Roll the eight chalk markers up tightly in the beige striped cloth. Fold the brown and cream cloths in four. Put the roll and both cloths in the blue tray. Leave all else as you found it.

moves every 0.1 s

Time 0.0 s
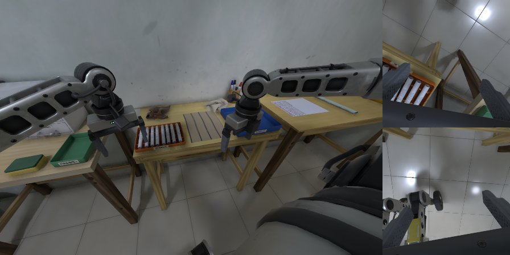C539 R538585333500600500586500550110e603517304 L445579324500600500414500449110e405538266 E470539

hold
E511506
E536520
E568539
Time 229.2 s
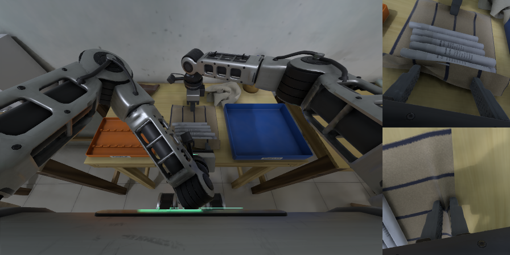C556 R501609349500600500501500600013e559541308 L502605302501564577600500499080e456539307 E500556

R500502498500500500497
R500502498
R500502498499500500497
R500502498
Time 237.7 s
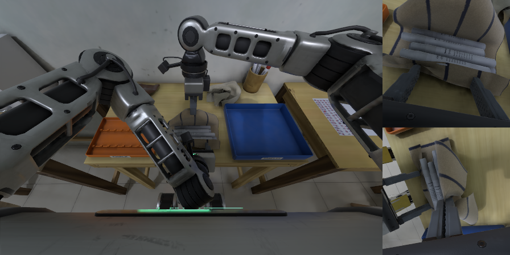C556 R501583321500598479501521598002e569532308 L502605302501564577600500499080e456539307 E500556

R500494495497500500500
R500495495497500500500
R500496495497500500500
R500496495497500500500
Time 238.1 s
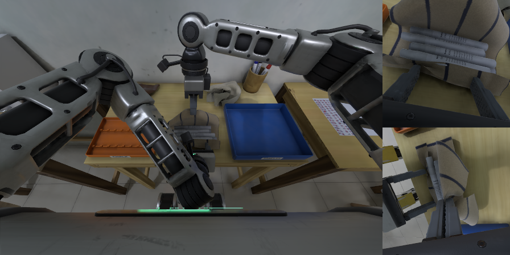C556 R501581319500597475501525597002e569532308 L502605302501564577600500499080e456539307 E500556

R500496495497500500500
R500497495497500500500
R500498494497500500500
R500499494496500500500
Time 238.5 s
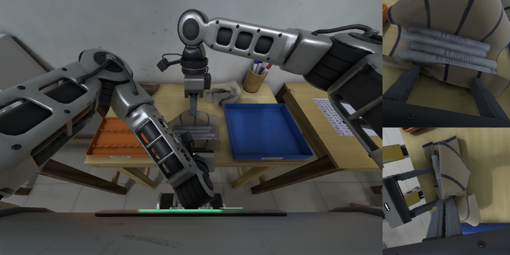C556 R501579317500596471501529596002e569532308 L502605302501564577600500499080e456539307 E500556

R500499494496500500500
R499500494496500500500
R499500494496500500500
R500500494496500500500
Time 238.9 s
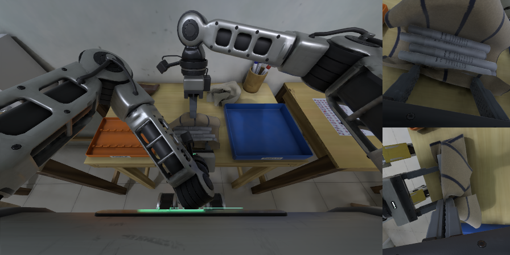C556 R501579314500594465501535594002e568533308 L502605302501564577600500499080e456539307 E500556

R501500494496500500500
R500500493496500500500
R500500493495500500500e500499500
R500500494496500500500
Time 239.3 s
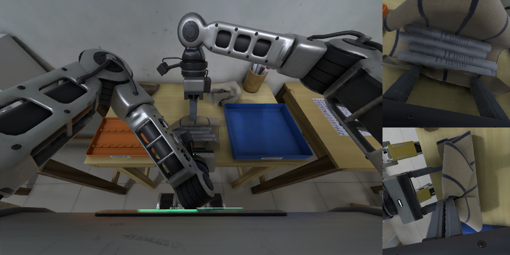C556 R501579312500592461501539592002e568534308 L502605302501564577600500499080e456539307 E500556

R500499496
R500500498499500500500
R500500500
hold
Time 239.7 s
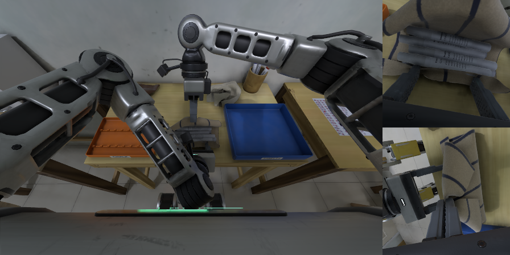C556 R501579310500591458501542591002e568534308 L502605302501564577600500499080e456539307 E500556

hold
hold
hold
hold
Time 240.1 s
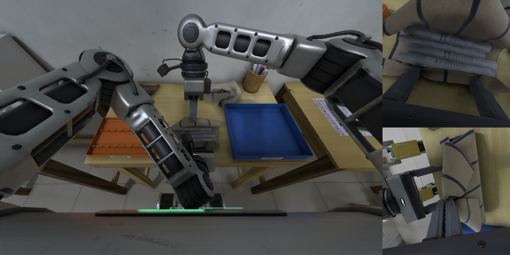C556 R501579310500591458501542591002e568534308 L502605302501564577600500499080e456539307 E500556

hold
hold
hold
hold
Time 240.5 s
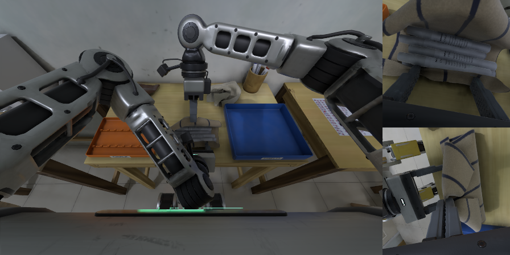C556 R501579310500591458501542591002e568534308 L502605302501564577600500499080e456539307 E500556

hold
hold
R500502495498500500500
R501504491497500500500
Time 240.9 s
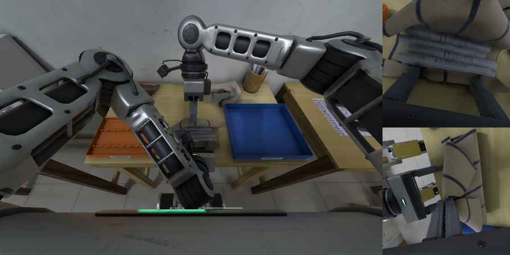C556 R501580309500590456501544590002e568534308 L502605302501564577600500499080e456539307 E500556

R501505490496500500500
R500505491496500500500
R500505493497500500500
R500506493497500500500
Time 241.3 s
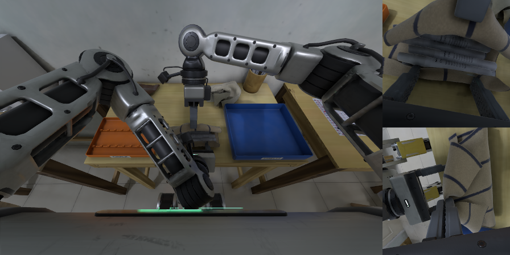C556 R501582306500588453501547588002e569537307 L502605302501564577600500499080e456539307 E500556

R500506494
R500505494498500500500
R500505495497500500500
R500506494497500500500
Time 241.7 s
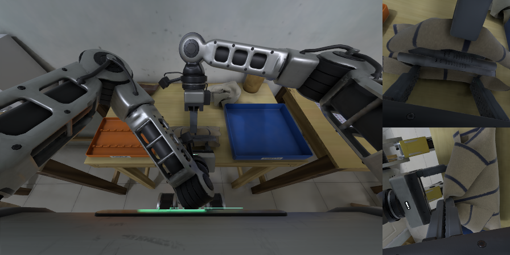C556 R501585303500586449501551586002e569539307 L502605302501564577600500499080e456539307 E500556

R500507494496500500500
R500508493496500500500
R500510493495500501500
R500510494495500501500
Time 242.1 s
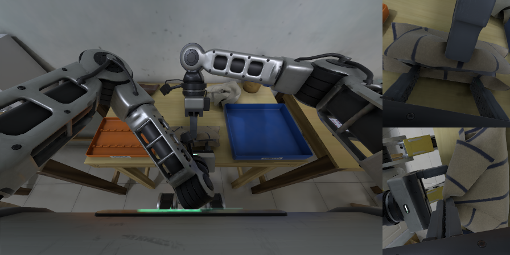C556 R501588300499583444500556583002e569542306 L502605302501564577600500499080e456539307 E500556

R500509496496500500500
R500509496497500500500
R500509497498500500500
R500508498498500500500
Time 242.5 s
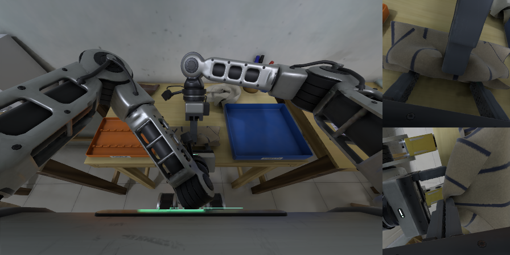C556 R501592299499581441501559581002e569545306 L502605302501564577600500499080e456539307 E500556

hold
hold
hold
hold
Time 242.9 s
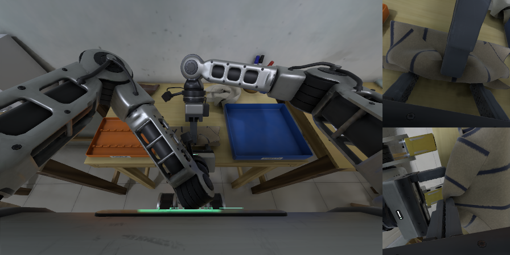C556 R501593299499580440501560580002e568546305 L502605302501564577600500499080e456539307 E500556

hold
hold
hold
hold
hold
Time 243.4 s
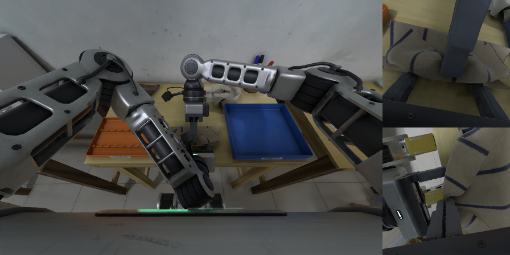C556 R501593299499580440501560580002e568546305 L502605302501564577600500499080e456539307 E500556

hold
R500504498497500500500
R500507497494500500500
R500508497492500500500
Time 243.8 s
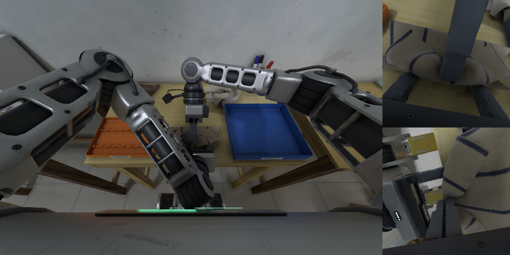C556 R501595298499577436501564577002e568547305 L502605302501564577600500499080e456539307 E500556

R500508498493500500500
R500508498
R500506499498500500500
R500505499
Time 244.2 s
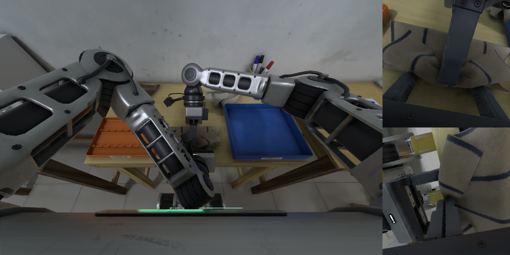C556 R501597298499573432501568573002e566550305 L501605302501564577600500499080e456539307 E500556

R500506499
R500506500
R500505500
R500505500502500500500
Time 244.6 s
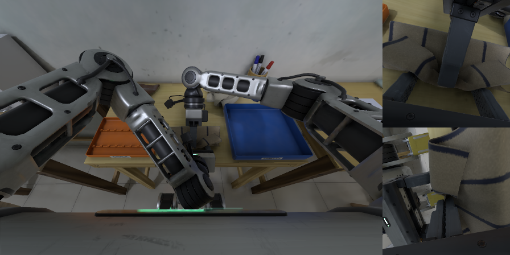C556 R501600298499573432501568573002e566551304 L502605302501564577600500499080e456539307 E500556

R500505500503500500500
R500505501503500500500
R500505501503500500500
R500505501503500500500
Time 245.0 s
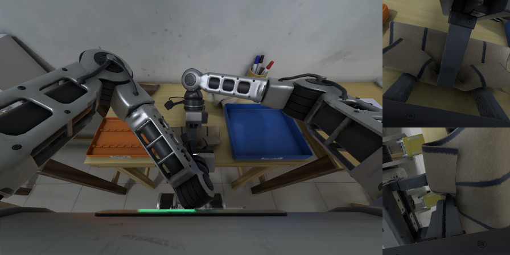C556 R501601298499576435501565576002e567551304 L502605302501564577600500499080e456539307 E500556

R500504501503500500500
hold
hold
hold
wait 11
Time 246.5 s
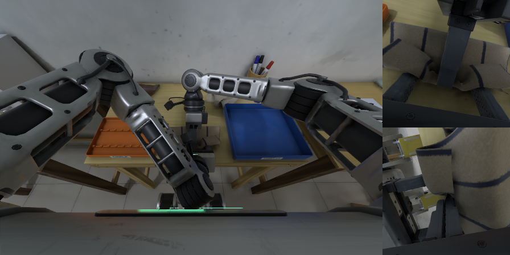C556 R501602299499578437501563578002e567551304 L502605302501564577600500499080e456539307 E500556

hold
hold
hold
hold
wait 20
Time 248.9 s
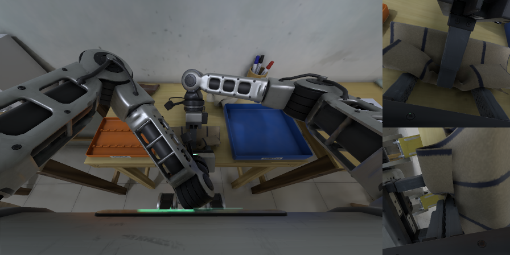C556 R501602299499578437501563578002e567551304 L502605302501564577600500499080e456539307 E500556

hold
hold
hold
hold
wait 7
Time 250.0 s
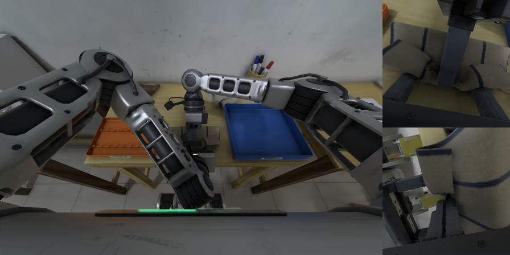C556 R501602299499578437501563578002e567551304 L502605302501564577600500499080e456539307 E500556

hold
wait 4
L500500500
L500500499
L500499498499500500500
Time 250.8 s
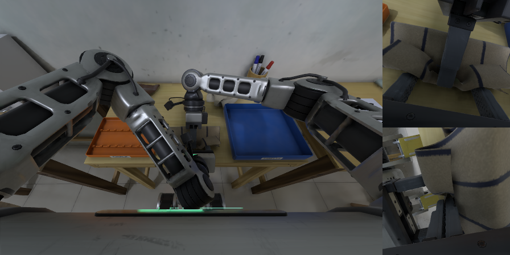C556 R501602298499578437501563578002e567551304 L501605302501564577600500499080e456539307 E500556

L500498497
R500501500 L500497496
L500497495
L500497494499500500500e505496500
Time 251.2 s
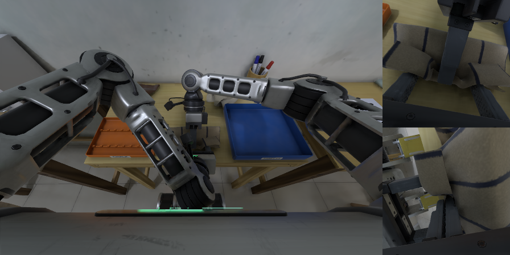C556 R501602298499578437501563578002e567551304 L501604300501565576600500499080e456539307 E500556

Re500497501 L500496494e507492500
L501495494497500500500e505489501
L500495493495500500500e502489501
L500494491494500500500
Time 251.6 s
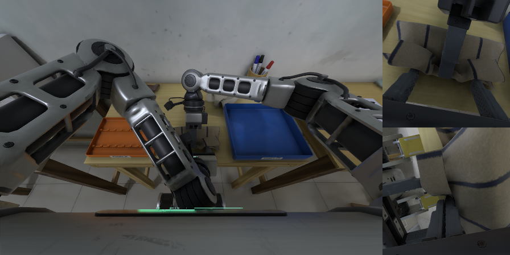C556 R501602298499578437501563578002e567551304 L502602297501568573600500499080e458535308 E500556

L499493490493500500500
L499493490493500500500
L500493490494500500500e501491500
L501495493
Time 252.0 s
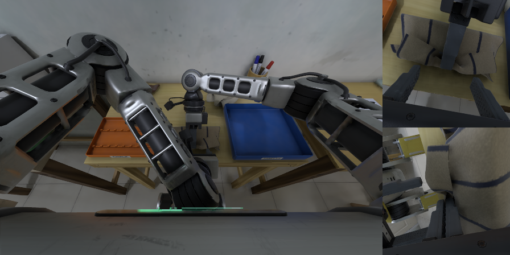C556 R501602298499578437501563578002e567551304 L502598293501575566600500499080e457533308 E500556

hold
hold
hold
hold
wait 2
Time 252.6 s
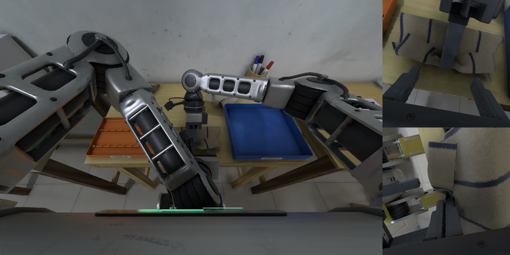C556 R501603298499578437501563578002e567551304 L502598292501575566600500499080e458532308 E500556

hold
hold
hold
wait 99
L487499499499500500500
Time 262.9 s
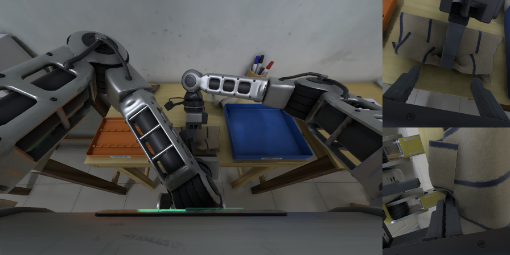C556 R501603298499578437501563578002e567551304 L502598292501575566600500499080e458532308 E500556

L475498498
L471498498498500500500
L473498499
L476498500499500501500
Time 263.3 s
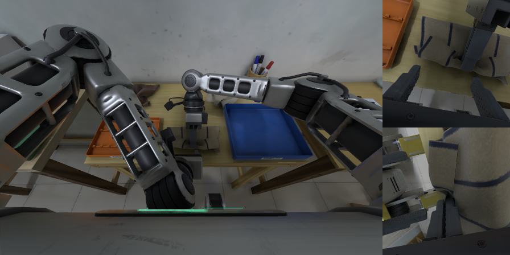C556 R501603298499578437501563578002e567551304 L490597291501577564600500499080e448530309 E500556

L482498501499500501500
L490499501
hold
hold
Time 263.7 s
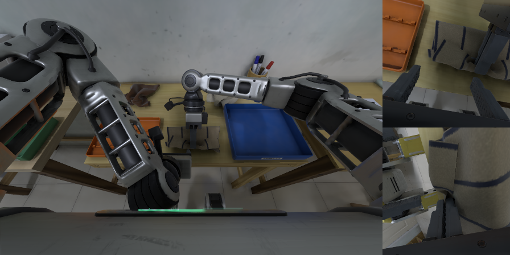C556 R501603298499578437501563578002e567551304 L485597292500577563600500499080e443529309 E500556

hold
hold
hold
hold
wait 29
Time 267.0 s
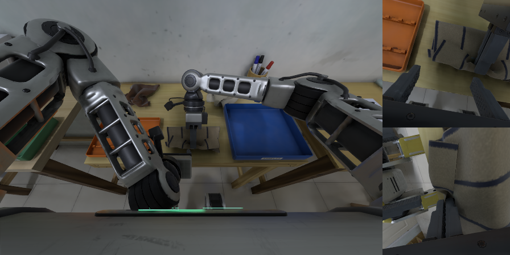C556 R501603298499578437501563578002e567551304 L486597292500577563600500499080e443529310 E500556

hold
hold
hold
hold
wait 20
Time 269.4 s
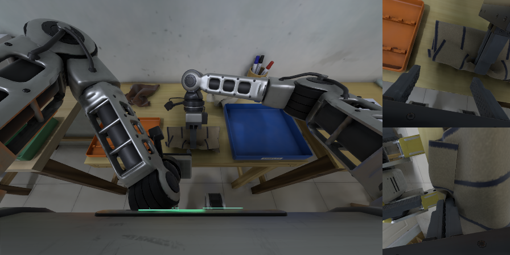C556 R501603298499578437501563578002e567551304 L486597292500577563600500499080e443529310 E500556

hold
hold
hold
hold
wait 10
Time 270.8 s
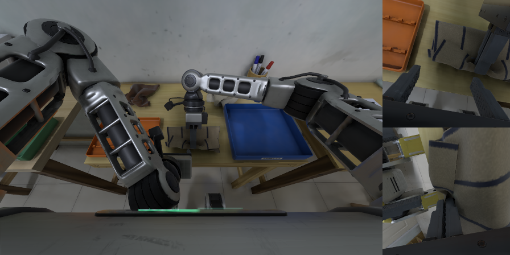C556 R501603298499578437501563578002e567551304 L486597292500577563600500499080e443529309 E500556

hold
hold
hold
hold
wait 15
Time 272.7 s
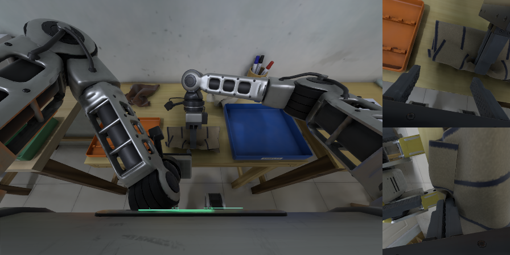C556 R501603298499578437501563578002e567551304 L486597292500577563600500499080e443529310 E500556

L499504500494499500500
L498508500488499500500e478492500
L497507501485500500500e472490498
Re500500500 L496505500485500500500e470490496
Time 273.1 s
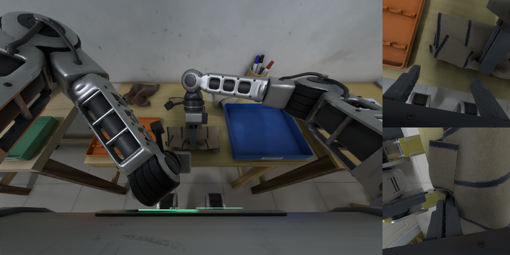C556 R501602298499578437501563578002e567550304 L485599292500586552600501500080e436526309 E500556

L490503500486500499500e465489494
L485502501487500499500
L481502503487500500500
L481501503488499500500
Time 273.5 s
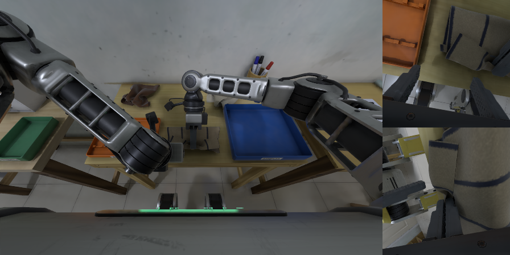C556 R501603298499578437501563578002e567551304 L479601292500594534600500500080e420523306 E500556

L483499504490494497500
L486498504492489495500
L488498505493487494500
L489497506493487494500
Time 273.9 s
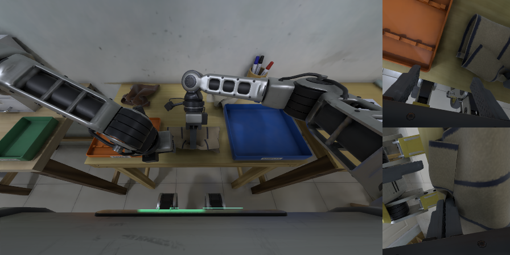C556 R501603298499578437501563578002e567551304 L473600294503598521599494513080e406521299 E500556

L490496507494486494500
L492496507494486494500
L494497507493486494500
L496498507493486494500
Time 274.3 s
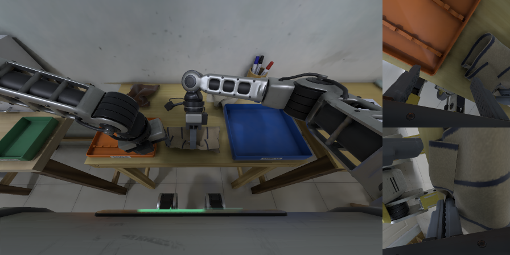C556 R501603298499578437501563578002e567551304 L469599297508599513593488534080e396522292 E500556

L497499506493486494500e489499490
L498499506493485494500
L499499507494484493500
L500499506493484493500
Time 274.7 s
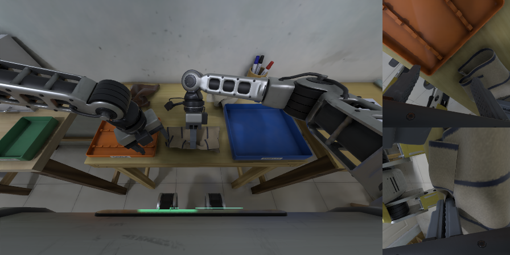C556 R501603298499578437501563578002e567551304 L468598300516599505582484555080e391522288 E500556

L500499506493485493500
L500500506493485493500
L499500507493484493500
L499499507493484494500
